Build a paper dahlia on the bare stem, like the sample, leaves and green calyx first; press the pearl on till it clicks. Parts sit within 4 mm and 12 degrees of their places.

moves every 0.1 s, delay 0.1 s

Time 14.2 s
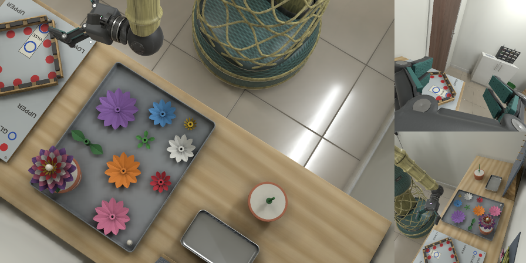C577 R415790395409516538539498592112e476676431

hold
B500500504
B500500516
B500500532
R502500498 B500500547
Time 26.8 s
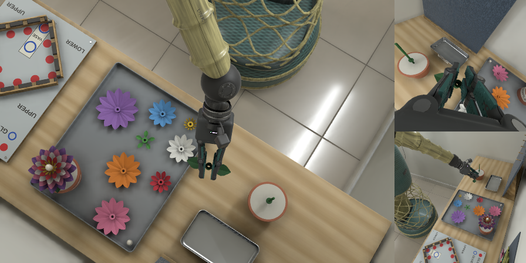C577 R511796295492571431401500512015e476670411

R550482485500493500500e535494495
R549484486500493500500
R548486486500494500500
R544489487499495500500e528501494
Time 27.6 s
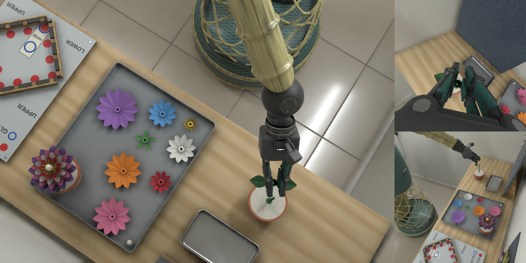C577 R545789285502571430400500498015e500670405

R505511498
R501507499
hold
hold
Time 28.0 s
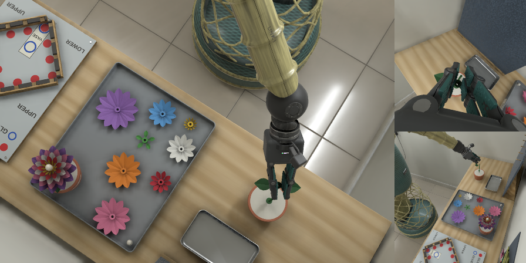C577 R546792284502571430400500497015e500672403

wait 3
R500500501
hold
hold
R499500497
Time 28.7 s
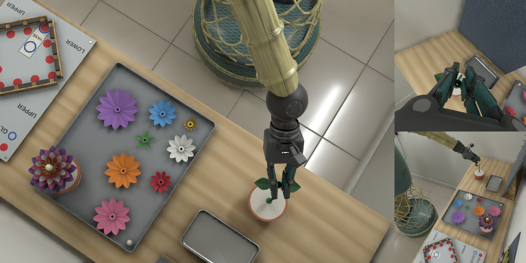C577 R546792285502571430400501497015e500672403

R498500492
R497500487
R496500485
R496502487
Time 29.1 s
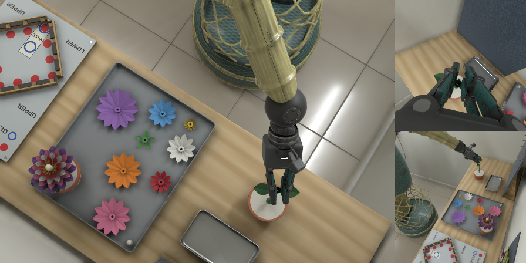C577 R545792280502571430400500497015e501673401

R497504491
R499504495
R500504498
R500504500
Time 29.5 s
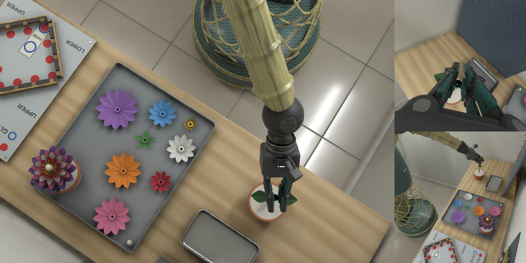C577 R544794277502571430400500497015e501675399

R500504501
R500503500
Re497502498
hold
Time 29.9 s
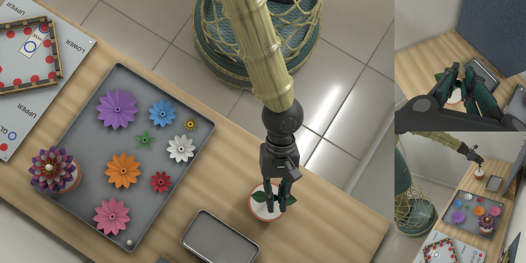C577 R544795277502571430400500497015e501676399

hold
R500504501
R500508501
R500514500
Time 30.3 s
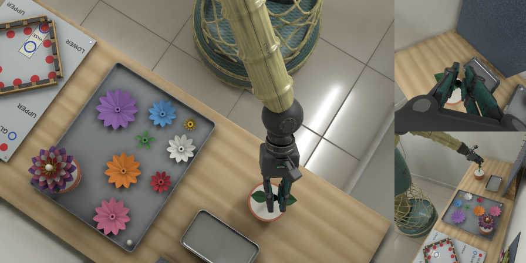C577 R544797277502571430400501497015e500677398

R500517500
R500519500
R500519500
R500519500
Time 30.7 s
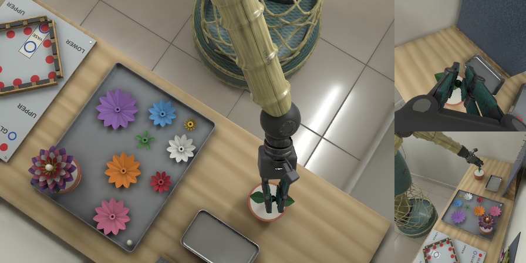C577 R544805277502571430400500497015e499681394

R500518500e490514489
R500516500
R499513500
R500510501
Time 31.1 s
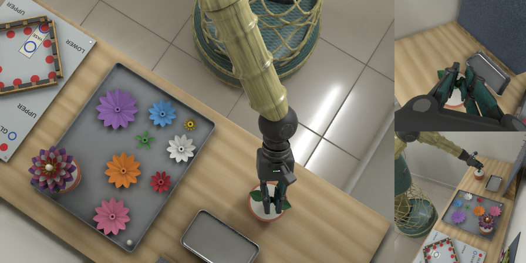C577 R544812277502571430400501497015e496687390

R500506501
R500503500
R500501500500500500515
hold
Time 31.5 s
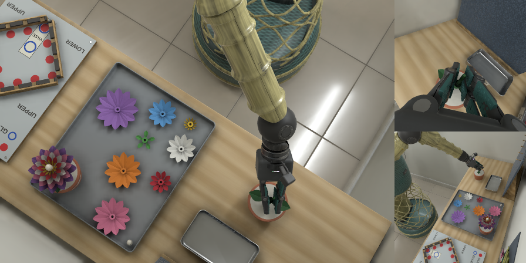C577 R544813277502571430400501497018e495688389

hold
hold
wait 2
R500493506
R499486512
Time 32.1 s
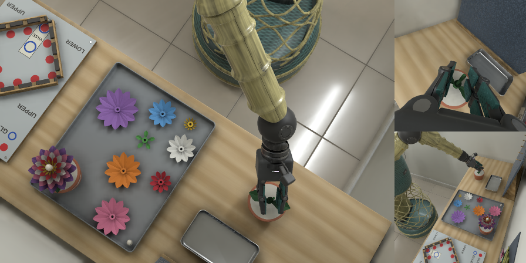C577 R544813277502571430400501497030e495687389

R499478519
R499474522
R498477521
R496483518
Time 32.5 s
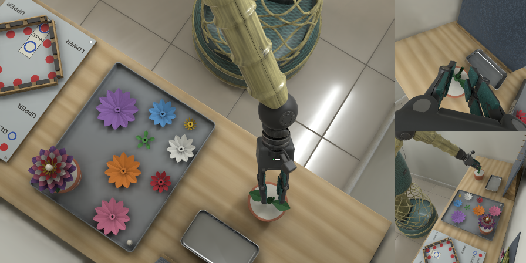C577 R544804285502571430400501497030e494678398

R490489515e490488513
R485494514500501500500e485492511
R478499515500502500500e480495509
R473504516500502500500e476498508
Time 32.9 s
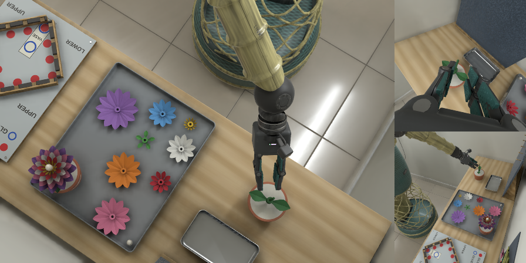C577 R539800292502571430400501498030e488674403

R467507516501502500500e470501507
R462511516501503500500e465504506
R458515516500503500500e460508505
R455518516500503500493e457511505
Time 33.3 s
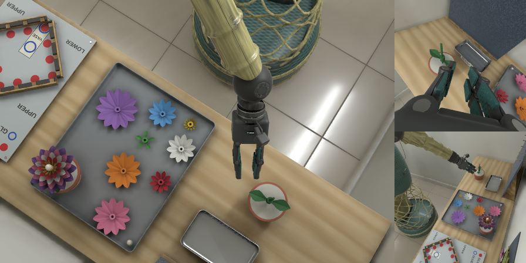C577 R524803299499571430400501502030e473675406

R452519516501503500500e457513507
R452519516501504500500e458514508
R452520517500504501500
R452519516500503501500
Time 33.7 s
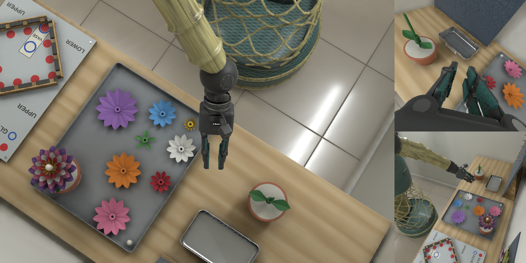C577 R504812307496572431400501507023e454681409

R452519516500503500500
R453520517500503500500
R452520516501504500500
R453519516501504500500
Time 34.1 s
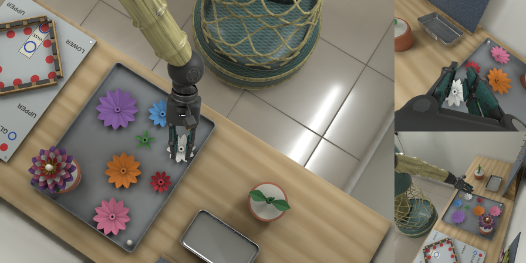C577 R483820314493572431401501511023e437688415

R457518515500503500500
R461516513500502501500
R470512510500502501500e478512512
R482507506e485509509
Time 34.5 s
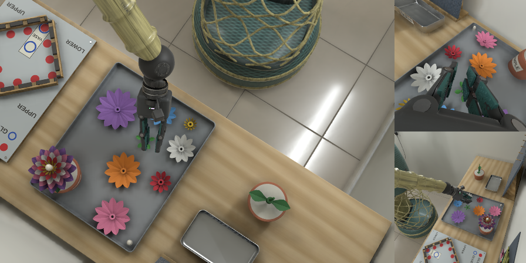C577 R465828320490572431401500515023e424695422

R492504503e493504504
Re499501500
hold
hold
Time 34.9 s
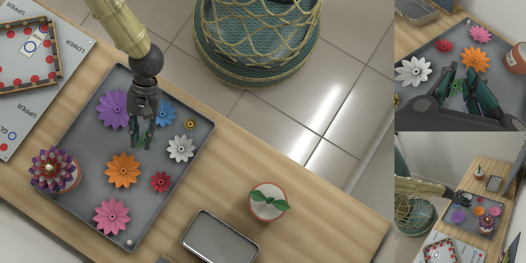C577 R462829321489572431401500516023e422696423

hold
hold
R501499500
hold
R501499500
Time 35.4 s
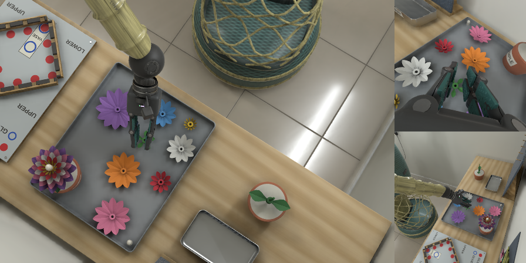C577 R462829321489572431401500516023e422696423

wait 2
R501504500
R501508500
R500512499
R500513499
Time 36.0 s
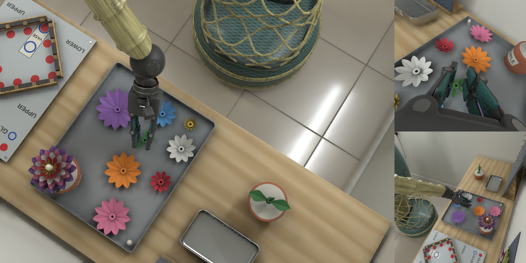C577 R462832321489572432401500516023e421698421

R500511500
R500507501
R500503501
hold
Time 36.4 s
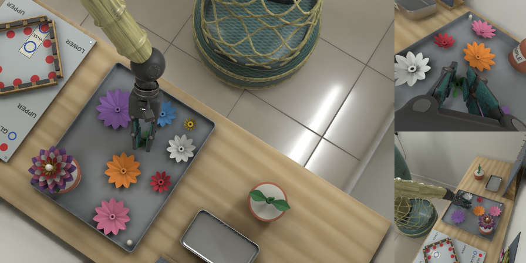C577 R462836321489572431401500516023e420702420

R501500500
R501500500500500500490
hold
hold
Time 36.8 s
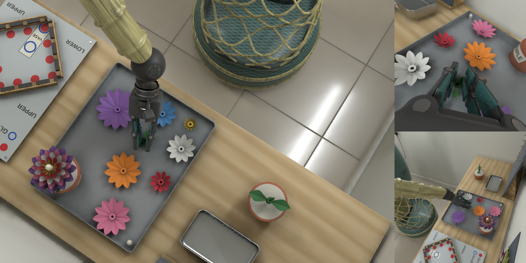C577 R462836321489572431401500516015e420702420

hold
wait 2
R501492500
R502484499
R505478498
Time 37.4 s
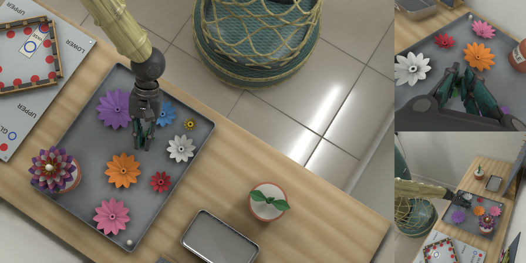C577 R463833321489572431401500516015e421699421

R508476496
R512476493501499500500
R516477491
R521478489500498500500
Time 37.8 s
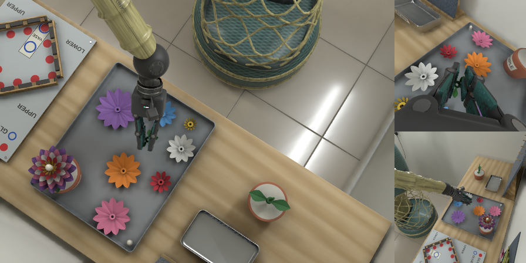C577 R467823318490572432401500515015e429689422

R525479488
R528480486500498500500e525484492
R531481484500498500500e529485490
R536481481500497500500e535484488
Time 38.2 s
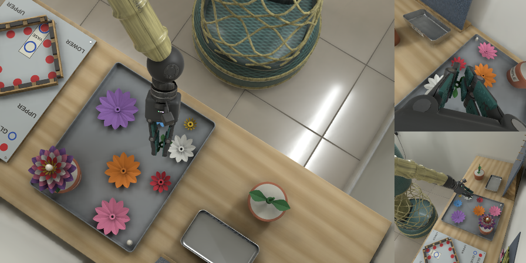C577 R479814312492572431401500512015e441682418

R540481479500497500500
R543481478500497500500
R544481478500497500500
R544481478500497500500
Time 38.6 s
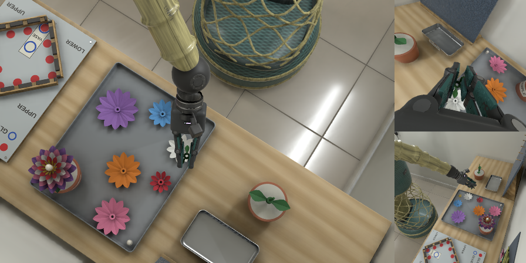C577 R497806303495572431400500508015e460675412

R543481478500497500500
R544481477499497500500e548489492
R544481477500497500500e549491493
R544481478500497500500e555491495
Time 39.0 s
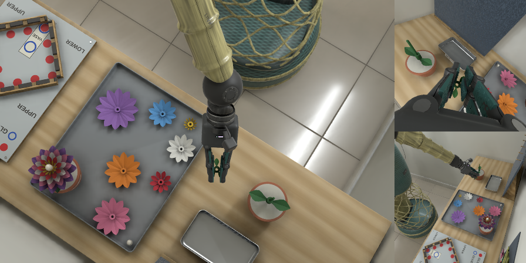C577 R515798293498572431400500504015e482670408

R543481478500497500500e560492498
R543483479500497500500e555496498
R540485479e530503494
R534490482499498500500e511507490
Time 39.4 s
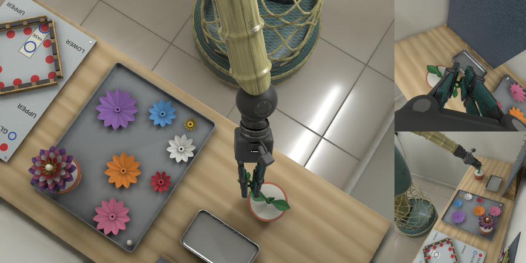C577 R534790283500572431400500500015e504668407

R527496485500498499500e506509490
R521501488e508509490
R518505491499499500500e508509490
R510510494499499500500e503508491
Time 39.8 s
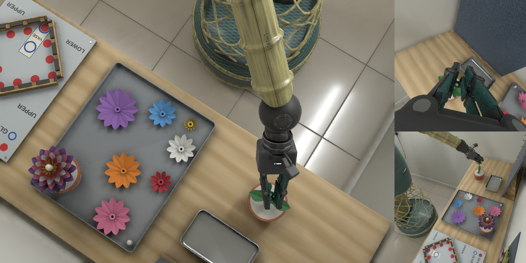C577 R543791278501572431400500498015e507672403

R504511498e497508492
R501507500e496505495
hold
hold
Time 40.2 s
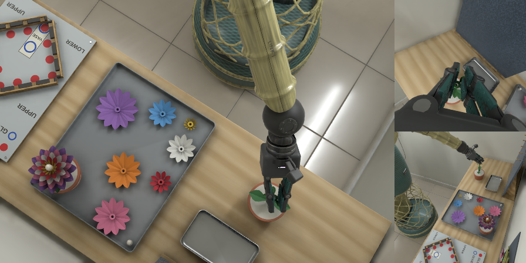C577 R544794277502572431400500497015e506674400

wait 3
R500500500
hold
hold
R500501500
R500503500
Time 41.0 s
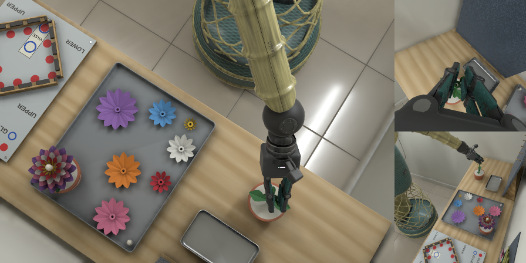C577 R544794277502572431400500497015e506674400

R500504499
R500504500
R500506500
R500508500
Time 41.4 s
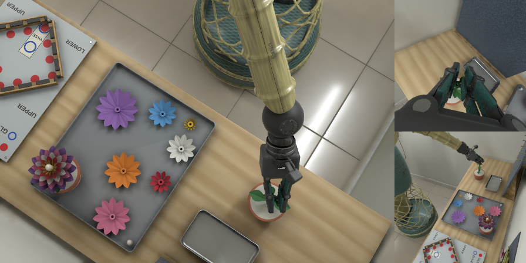C577 R544796277502572431400500497015e506675399

R500512500
R500516500
R500519500
R500519500
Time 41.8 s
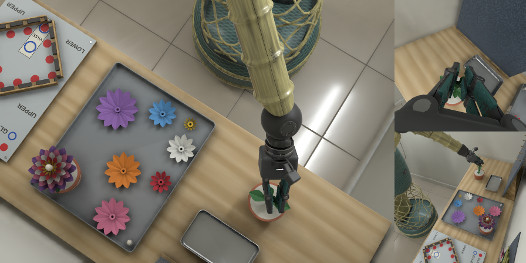C577 R544802277502572431400500497015e506679396

R500516500
R500513500
R500508500
R500505500
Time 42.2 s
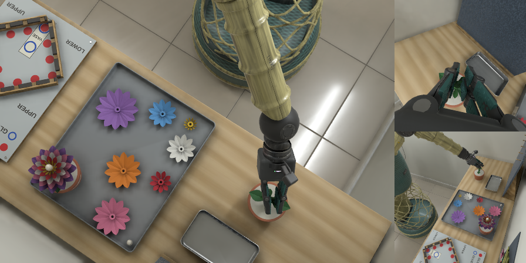C577 R544808277502572431400500497015e504682393

R500503500
R500501500500500500509
hold
hold
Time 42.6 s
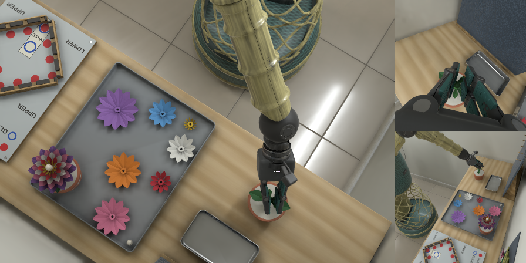C577 R544809277502572431400500497024e503683392

hold
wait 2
R500494506
R500486512
R500477519e497480518
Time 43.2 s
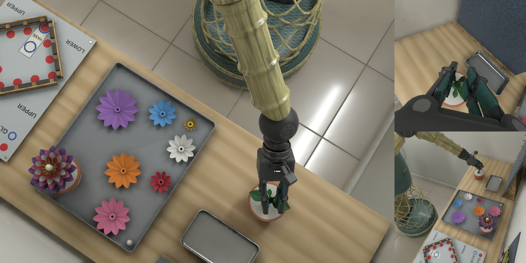C577 R544807278502572431400500497024e503680395

R499474522e497476523
R495477522e497478522
R492483521501501500500e495481520
R488488520501502500500
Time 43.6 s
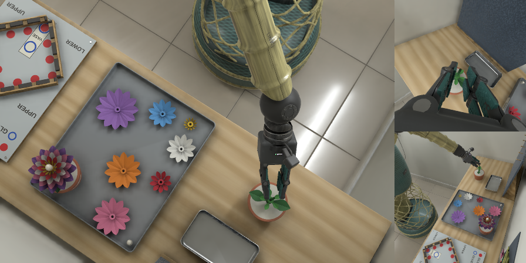C577 R543797287502572431400500497024e501671404

R483492520500502500500
R478496520500502500500
R473500521500502500500
R468505521500503500500
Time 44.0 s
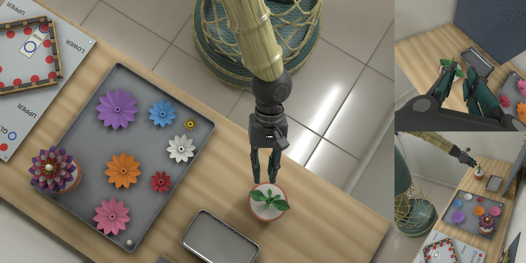C577 R535795296500572431400500500024e492667410

R464509521501503500497
R459513521501503500500e460505507
R456516522500504500500e454508507
R453518522500504500500e453510507
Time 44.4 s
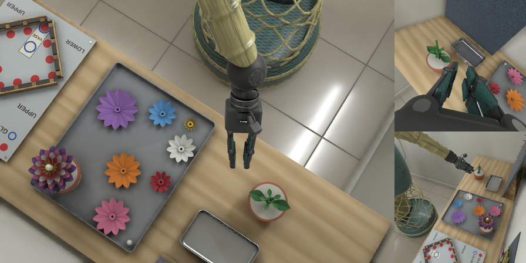C577 R519799306497572431400500505021e474669413

R453518522501504500500e455511509
R454518522501504500500e456512510
R453518523500504501500e457512512
R453518523500504501500e458513513
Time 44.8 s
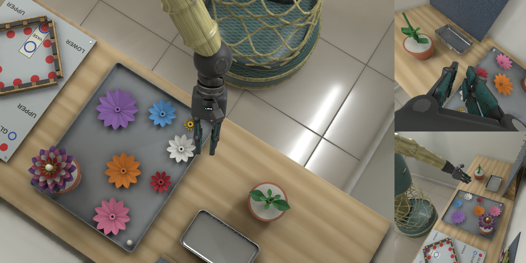C577 R499807315493573432401501511021e454674418

R453519523501504500500e458515515
R453518522501504500500
R452517522500504500500
R453517522500504500500
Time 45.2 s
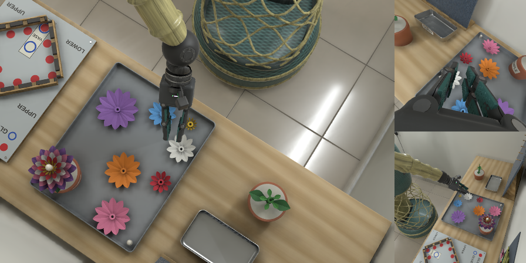C577 R479815325489573432401500516021e435681425

R453518523500504500500
R453518522501504501500
R454518522501504501500
R457517521500504500500
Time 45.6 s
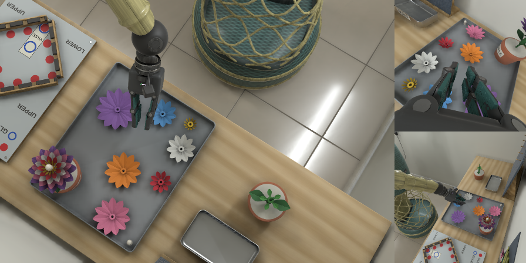C577 R458823335486573433402500521021e420688436

R461515519500504500500
R471511514
R482507508
R492504504
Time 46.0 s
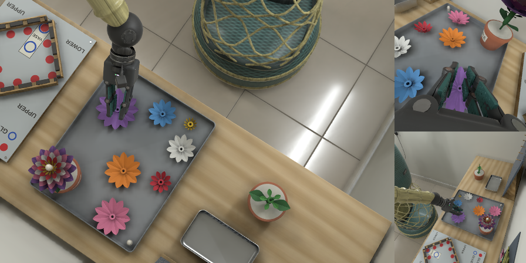C577 R444829343483573434403501525021e411693444

hold
R500500500
hold
hold
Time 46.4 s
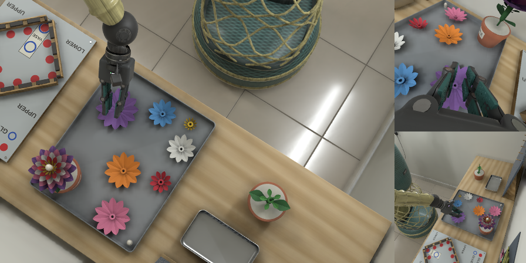C577 R442829343483573434403500525021e410693444

hold
R501504500
R501508500
R501512500
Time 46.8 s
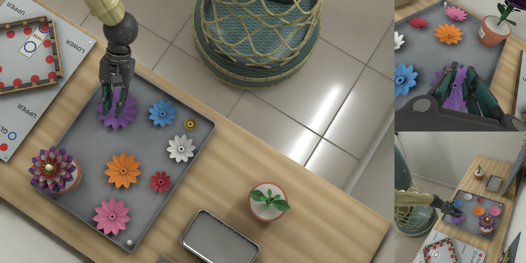C577 R443831343483573434403500525021e410695443

R501512499
R501510500
R501507500
hold
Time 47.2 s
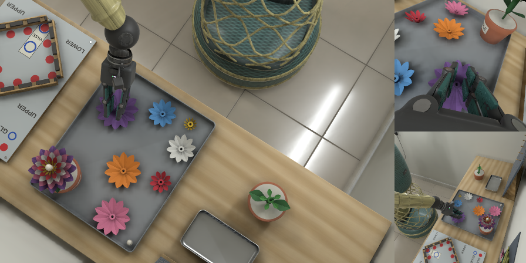C577 R443835343483573434403500525021e408699441

hold
R500500500
R500500500500500500492
hold
